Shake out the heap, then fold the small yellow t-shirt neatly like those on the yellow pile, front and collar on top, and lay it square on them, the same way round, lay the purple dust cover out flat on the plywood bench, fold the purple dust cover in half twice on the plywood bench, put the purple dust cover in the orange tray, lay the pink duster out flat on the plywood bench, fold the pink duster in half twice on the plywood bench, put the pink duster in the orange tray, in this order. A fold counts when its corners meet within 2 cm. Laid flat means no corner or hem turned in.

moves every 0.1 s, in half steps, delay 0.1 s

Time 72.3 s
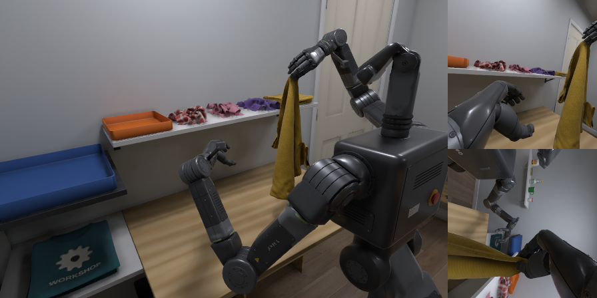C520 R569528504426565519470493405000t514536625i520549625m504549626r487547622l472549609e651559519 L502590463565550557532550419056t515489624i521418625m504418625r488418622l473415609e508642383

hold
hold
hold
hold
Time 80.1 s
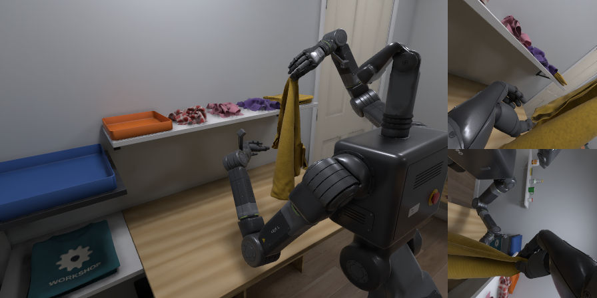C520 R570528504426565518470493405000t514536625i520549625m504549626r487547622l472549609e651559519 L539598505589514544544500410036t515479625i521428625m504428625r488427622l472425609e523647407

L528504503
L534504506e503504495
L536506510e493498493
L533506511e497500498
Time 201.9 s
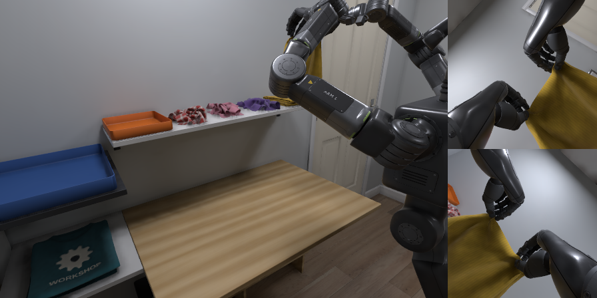C520 R602490542461568562426437524000t518539624i522554626m504552627r487547622l472548609e705512520 L574490525461568562498567426000t515460623i522447626m504450625r487453622l473451609e545521435

R508588479486502492500 L505588480486502492500
R510598476485502491500e520524512 L508596475485502491500
R512598470483500490500e519522511 L511598471483502490500e473536486
R514594469485500491500e517522510 L514594469485500491500e476532485
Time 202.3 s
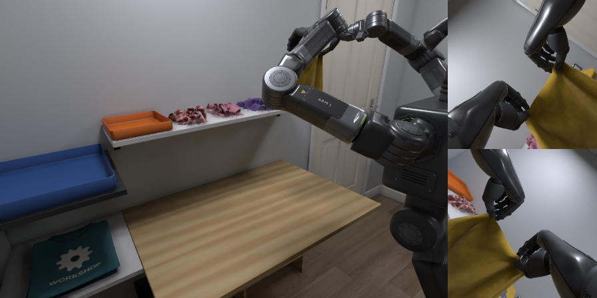C520 R604509538466575556423443530000t518539624i522554626m504552627r487547622l472548609e708517523 L575509521466575556501560420000t515460623i522447626m504450625r487453622l473451609e539529434

R515594467483500490500 L517594468483500490500e480532488
R517592468481502489500 L519594469481500489500
R520592468480500488500 L520592468480500488500
R522590464478500486500 L522590464478500486500
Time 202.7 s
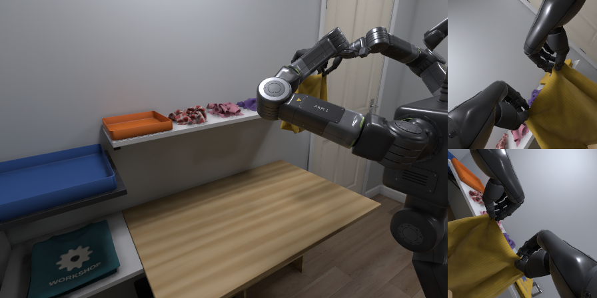C520 R607529532472584546420453537000t517538624i522554626m504552627r487547622l472548609e712522525 L579529515472584547505550413000t515460623i522447626m504450626r487453622l473451609e535535431

R524590461476500485500 L524588461476502485500
R527588456477500484500e507516507 L524588456473500486500
R526588453475500483500e507516507 L526588453473500486500
R527586451474500484500e506518506 L529586452476500485500
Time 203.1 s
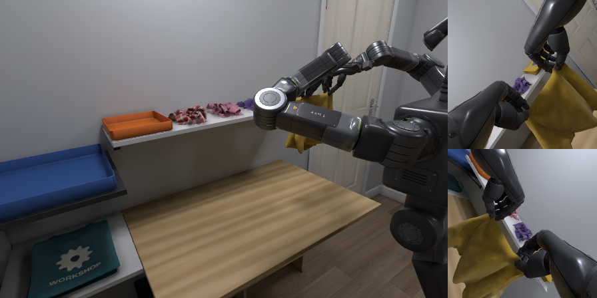C520 R612548523481593532416468543000t517538624i522554626m504552627r487547622l472548609e714527527 L584549506481593532509534406000t515460623i522447626m504450626r487453622l473451609e533542431

R529584452476500485500e506524509 L529584452476500485500
R529582452476500485500e504524509 L529582452474500484500
R529584452474500484500e501524510 L529584452474500484500
R530582450473500483500 L528582449474500484500
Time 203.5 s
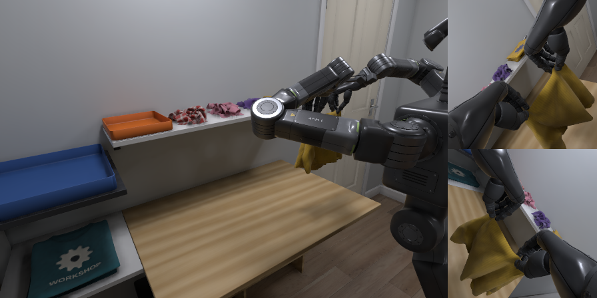C520 R618567513491598515413484547000t517538624i522554626m504552627r487547622l472548609e715531529 L590567496491598516512516402000t515460623i522447626m504450626r487453622l473451609e531549430

R531578449473500483500 L531578446472500485500
R534578444473500483500 L534578444470500484500e496534500
R534576444473500483500 L534576444471500482500e496534495
R533576445471500482500 L533576445471500482500
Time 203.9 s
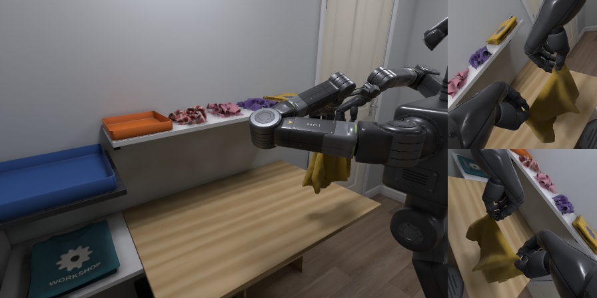C520 R625583502502600496413504548000t517538624i522554626m504552627r487547622l472548609e715537531 L597584485502600496512496401000t515460623i522447626m504450626r487453622l473451609e530557430

R528580449471500482500 L530580450471500482500
R522582460474500484500 L524582461474502484500
R519590469476500485500e492548509 L517590468476500485500
R514596478481500489500e496550510 L512598477481500489500
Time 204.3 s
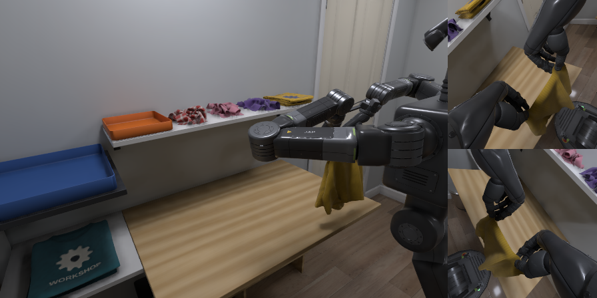C520 R631601492514596477414523546000t517538624i522554626m504552626r487547622l472548609e713545533 L603600475514596477510476404000t515460623i522447626m504450626r487453622l473451609e529566428

R508600486486500492500 L508602486486500492500
R500594500 L500594500
R489582519500500500500 L489580519500500500500
R471570548505500503500 L471570548505500503500
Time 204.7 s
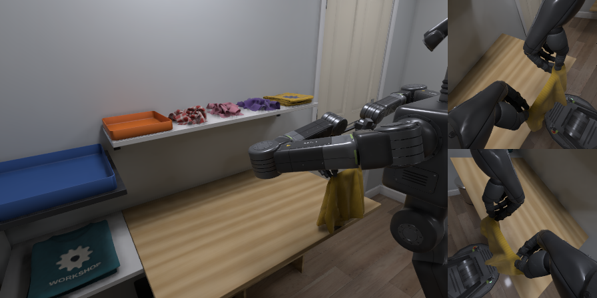C520 R632620490519593469416531544000t517538624i522554626m504551626r487547622l472548609e712557535 L604621473519593469509467406000t515460623i522447626m504450626r487453622l473451609e530579424

R456562572507500504500 L457562570509500505500e504522493
R453560581509500505500 L451560580509500505500e504516500
R455558578510500506500 L452558579510500506500e507518504
R455558573510500506500 L454558575510500506500e511522509
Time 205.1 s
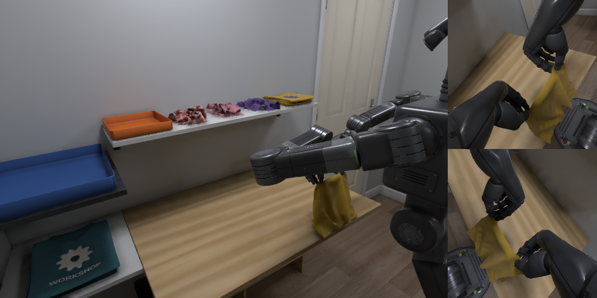C520 R623634504517595473415528545000t517538624i522554626m504552626r487547622l472548609e709565535 L595634487516595473510471405000t515460623i522447626m504450626r487453622l473451609e531584423

R456558572511500509500 L455556573512500507500e512520512
R457556570511500509500 L457558570513500506500
R457558570512500507500e471528498 L457558570513500506500
R457560570512500507500e464528497 L457560570512498507500
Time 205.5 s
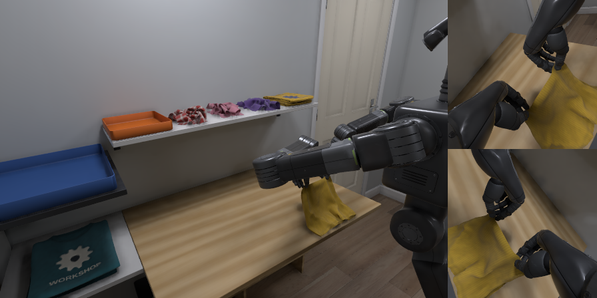C520 R614647520512597480414521546000t517538624i522554626m504552626r487547622l472548609e704571535 L586647502512597479510478403000t515460623i522447626m504450626r487453622l473451609e533589425

R457562570514500508500e465530495 L457560570514498508500
R459562567514502508500 L460562569514500508500
R460564565514502508500 L462564566515500507500
R461570563511500509500 L463570564515500507500
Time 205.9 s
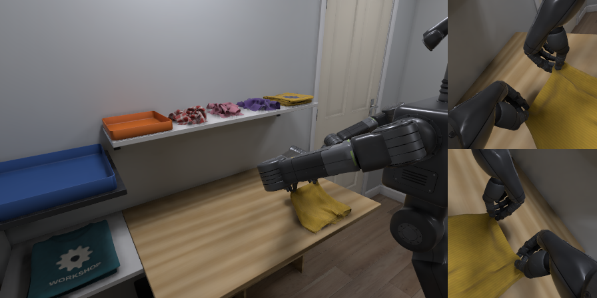C520 R605660534508599488413513548000t517538624i522554626m504552626r487547622l472548609e697577534 L577660517507599487511486402000t515460623i522447626m504450626r487453622l473451609e538594430

R465570558511500509500 L466570556512500507500
R473558544510500506500 L473558544510500506500
R481540531509500505500 L483540532
R491518515 L492518516506498501500
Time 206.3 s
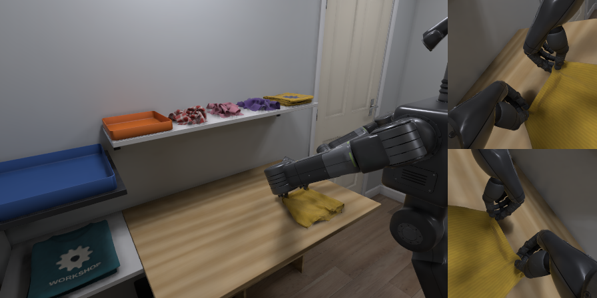C520 R599674545504600494412506548000t517538624i522554626m504552627r487547622l472548609e689586531 L570674528503600494512493401000t515460623i522447626m504450626r487453622l473451609e545601435

hold
hold
L500496500
hold
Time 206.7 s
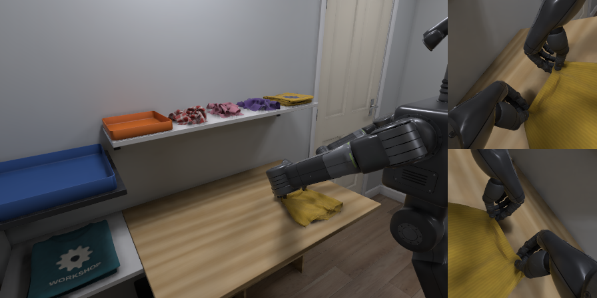C520 R598676546503600495412505548000t517538624i522554626m504552627r487547622l472548609e687588530 L570676529503600495512495401000t515460623i522447626m504450626r487453622l473451609e546602436

L500498500
hold
L500498500
hold
L500496500
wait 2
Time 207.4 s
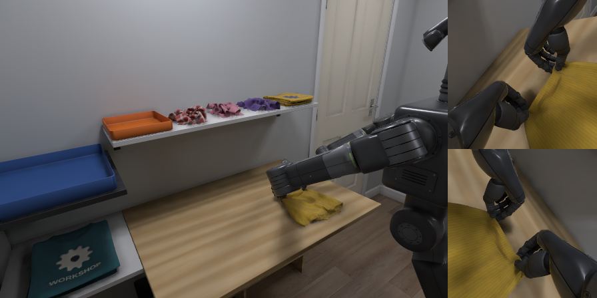C520 R598676546503600495412505548000t517538624i522554626m504552627r487547622l472548609e687588530 L570676530503600496512495401000t515460623i522447626m504450626r487453622l473451609e547602436

hold
R500498500m500494496l500501500 L500498500i498511496l499499500
R499498502t499510496i499495498m500500498r500506501l499506501 Lt501493498i498504498m500499499r500494501l498494501
R498496503t498495499i499508499m500512499r500513501l499517501 L499496502t500507500i499491500m500488500r499486501l498486501
R498496503t498485500i499516500m500517500r499522500l500524500 L497496501t500517501i499483500m500479501r499478500l499479501
R497496501t498482501i499518500m500514499r500517500l501518499 L499496502t500519501i500483499m501483499r500484499l501480499
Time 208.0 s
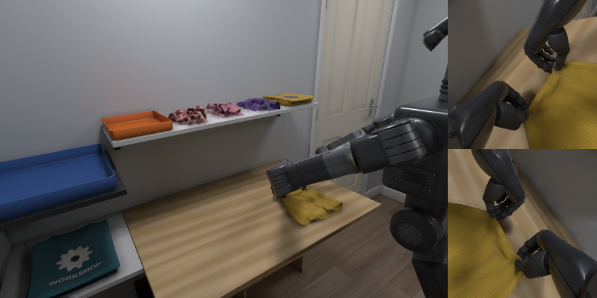C520 R598676547503600495412505548002t517539624i522556626m504555626r487553623l471555610e687588530 L569676530503600496512495401000t515460623i521445626m503446625r487447622l471446610e547602436

R497496501i500512500m500511500r501508499l501509499 L499498502i500488499m501489499r501492499l502488499
R497496501t500494500i500504499m500505500r501506499l501504500 L499496502t500505500m500496499r501494500l501494499
R499496502t500499500m500503500 L497496501e499492506
R499496502 L499496502i500500501r500496500l500499500
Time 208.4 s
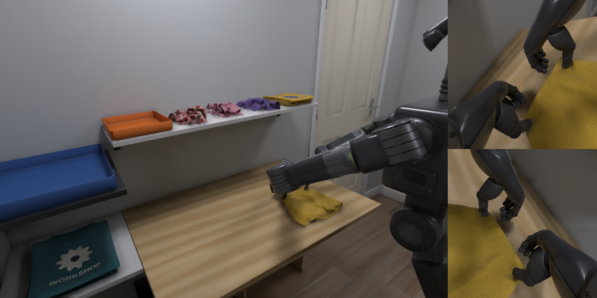C520 R597675548503600495412505548035t515522625i521572626m504571625r488569622l472573609e686588530 L569675531503600496512495401035t515478624i521428625m504429625r487431622l472427609e547602437

R499496502
R498498499 L500498500
hold
hold
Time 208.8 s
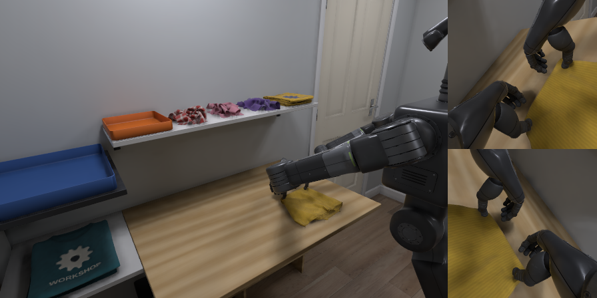C520 R597675548503600495412505548035t515522625i521572625m504572625r488573621l473575610e685588530 L568675531503600496512495401035t515478624i521428626m504428625r487428622l472425609e547601438

hold
hold
hold
L502498497
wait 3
R499480506502502501500e500484504 L493480503502500501500
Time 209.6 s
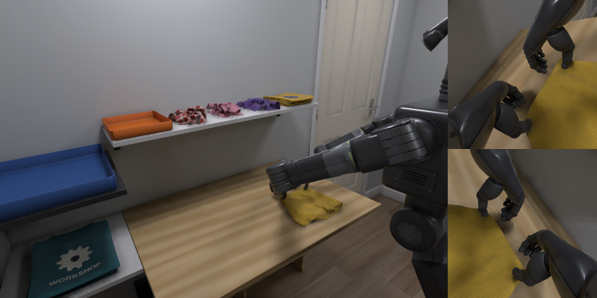C520 R596675548503600495412505548035t515522625i521572625m504572625r488573621l473575610e685588530 L569675531503600496512495401035t515478624i521428626m504428625r487427622l472425609e547601438

R499460513503502502500 L489460507502500504500
R500440519505500503500 L483440508506502506500
R507434516507500504500t500504500i500498500m500497500r500498500l500498500 L482434503507502504500t500498501i500504500m500502501r500503500l500503500
R515436514i500496500m500495500r500495500l500496500 L480436495505502503500t500496501m500504501r500505500l500505500
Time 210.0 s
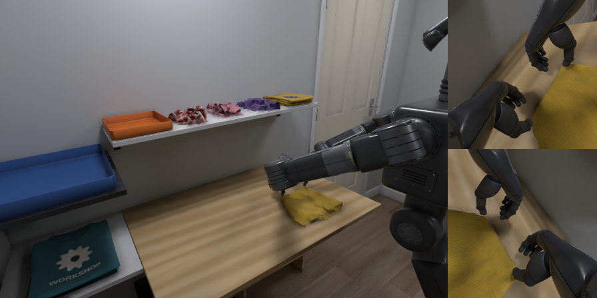C520 R596669551501600497413503549035t515522625i521572625m504572625r488573621l473575610e687584531 L566669532501600497512497401035t515478624i521428626m504428625r487427622l472425609e544598437

R524446507t500502500i500500501m500501500l500496500 L482444484502504501500t500499500i500502499m501500500
R531452503t500506499i500498500m500499500 L483452473t500493499i500505499m500502499
R540454496t500501500i500498500m500499500e543464510 L482454464500506500500t500498500i500501500m500502500
R550456491t500505499i500496499 L485458451500506500500e465470458
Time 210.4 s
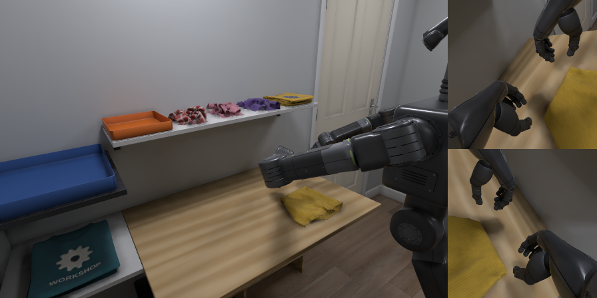C520 R600657553500600500413500549030t515526624i521570626m504570625r488568621l472571610e694578534 L562657530500600500510500401029t515475624i521432625m504430625r487432622l472430609e539593433

R560458485t501509498i500494499m500497499 L484458441500506500500
R569464479500500500500t500499500i500499500m500499500 L486462431500506500500
R578468475 L486468419498506499500
R588476467 L487474406498506499500
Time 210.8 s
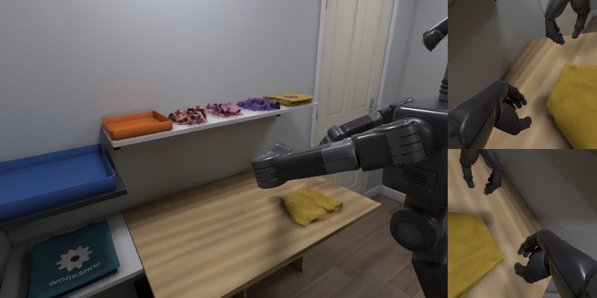C520 R612649551500600500413500549018t516533623i521565625m504567625r488568621l473570610e707572535 L559649519499600500506500400026t515474625i521433626m504433626r487432622l472430609e531587422

R593480463i500501500 L489480399
R579486466i500501500 L494488414500504500500
R560492475 L496494437
R532498487 L498498466
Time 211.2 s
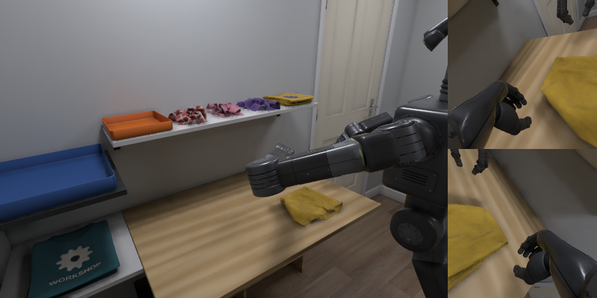C520 R629645544499600500413499549025t515527624i521567625m504567625r488568621l473570610e725570531 L556645500499600500503500400026t515474625i521433626m504433626r487432622l472430609e526584404

R512500496
R501500498
hold
hold
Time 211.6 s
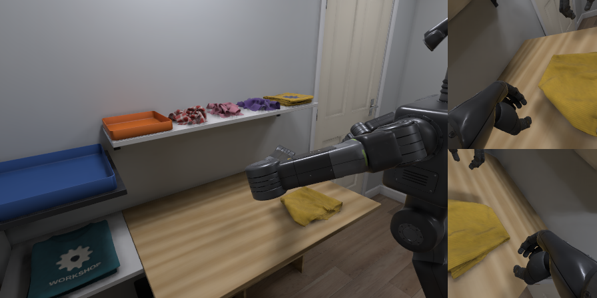C520 R633645542500600500413500549026t515527624i521567625m504567625r488568621l473570610e729569530 L556645496499600500502500400026t515474625i521433626m504433626r487432622l472430609e526583400

R502498497 L503496495
R503498495 L504496493 B502500500
R505498491 L506498490 B504500500
R507498488 L507500488 B506500500
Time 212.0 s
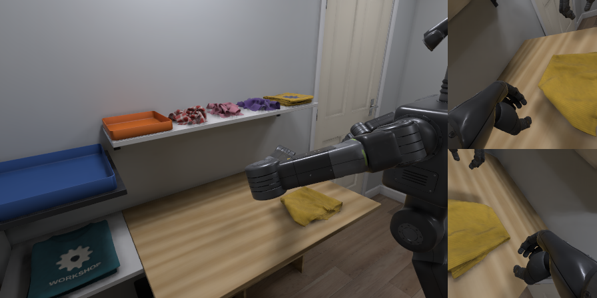C520 R633645542500600500413500549026t515527624i521567625m504567625r488568621l473570610e729569530 L556645496499600500502500400026t515474625i521433626m504433626r487432622l472430609e525583400

R509500485 L508500486 B508500500
R511500481 L510498483 B511500500
R512498480e512496496 L514498478 B512500500
R515498476e512494496 L515498476 B513500500
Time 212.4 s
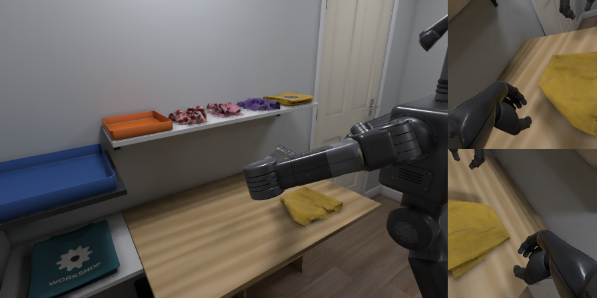C520 R634645542500600500413500549026t515527624i521567625m504567625r488568621l473570610e729570532 L556645496499600500502500400026t515474625i521433626m504433626r487432622l472430609e524583401

R517498473 L517498473 B515500500
R518498471 L518500471 B516500500
R518498471 L518500471 B516500500
R519498469 L518498471e499492483 B516500500
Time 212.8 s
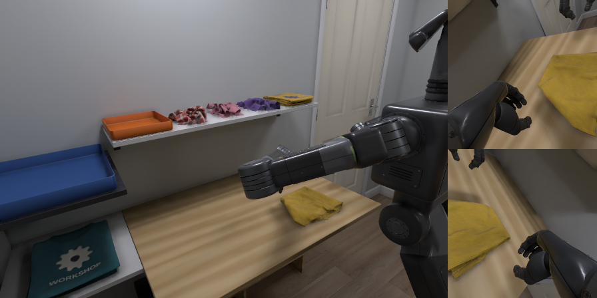C520 R634645542500600500413500549026t515527624i521567625m504567625r488568621l473570610e729570536 L556645496499600500502500400026t515474625i521433626m504433626r487432622l472430609e520583402

R519498469 L519498469 B516500500
R519498469 L519498469 B516500500
R518500471 L519500469 B516500500
R517498473 L519498472 B516500500
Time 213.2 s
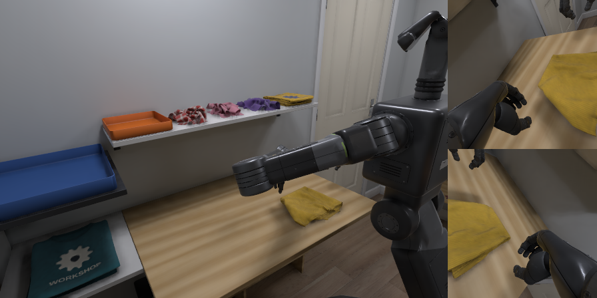C520 R634645542500600500413500549026t515527624i521567625m504567625r488568621l473570610e729570539 L556645495499600500502500400026t515474625i521433626m504433626r487432622l472430609e517582404

R515498476 L515498476 B514500500
R514498478 L514498478 B513500499
R514500478 L512498480 B511500499
R511498481 L511498481 B509500500
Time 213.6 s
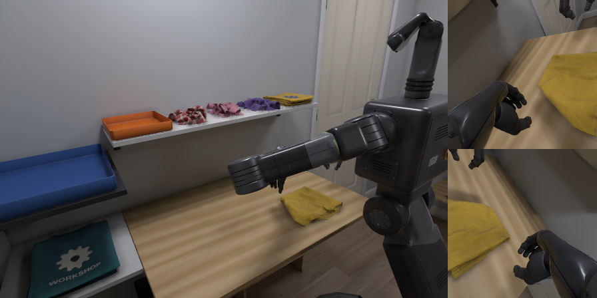C520 R634645542500600500413500549026t515527624i521567625m504567625r488568621l473570610e729571543 L556645496499600500502500400026t515474625i521433626m504433626r487432622l472430609e514582406

R508498486 L509498485 B507500501
R507498488 L507498488 B505500500
B503500500
hold
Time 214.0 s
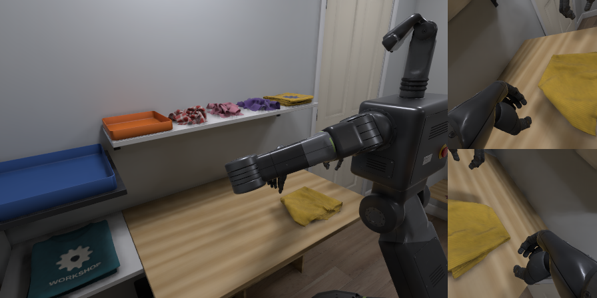C520 R634645542500600500413500549026t515527624i521567625m504567625r488568621l473570610e729571545 L556645495499600500502500400026t515474625i521433626m504433626r487432622l472430609e512582407

hold
hold
R501506479500502500500 L514506488500496500500
R503518457500506500500 L530516478500494500500
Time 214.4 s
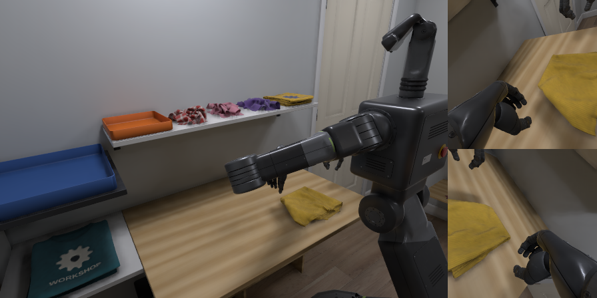C520 R634645542500600500413500549026t515527624i521567625m504567625r488568621l473570610e729571545 L556645495499600500502500400026t515474625i521433626m504433626r487432622l472430609e512582407

R503530434500510500500 L546530467500490500500
R501540421500514500500 L556540462500488500500
R499546417500514500500 L559548461500486500500
R497550421500514500500 L556550466501486498500
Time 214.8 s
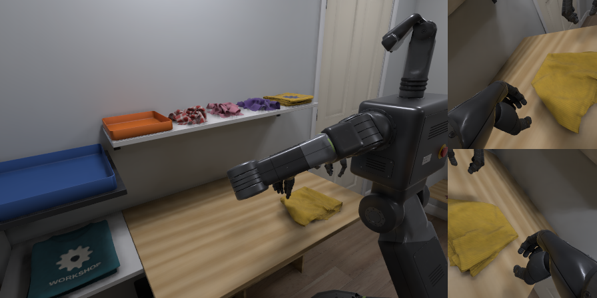C520 R634651530500600500416500554026t515527624i521567625m504567625r488568621l473570610e725579545 L565650489499600500508500400026t515474625i521433626m504433626r487432622l472430609e514588407

R494554426500512500500e444574496 L551556470501486498500
R492560429500512500500 L547560473500488500500
R487564436 L544566478499492502500e529554511
R486566442 L542568481e527548509
